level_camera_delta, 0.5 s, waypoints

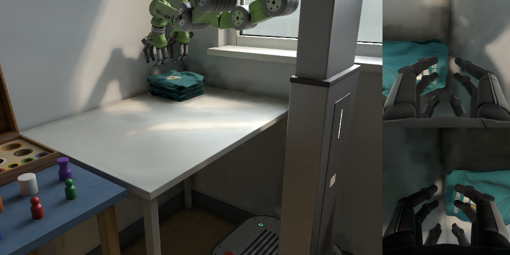R -96 296 1729, -35 93 13, 72 35 -59, 32, tips 18 -24 147, 18 24 147, -18 24 147, -18 -24 146. L -179 293 1631, -19 93 32, -72 -36 59, 32, tips 18 24 146, 18 -24 147, -18 -24 146, -18 24 147. Base. Camera 455, -1 36 93, 100 3 0

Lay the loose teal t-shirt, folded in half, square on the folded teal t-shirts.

R514492489502500503541t500477500i500523500m500523500r500477500 L514492487502500503542t500523500i500477500m500477500r500523500 B500500500
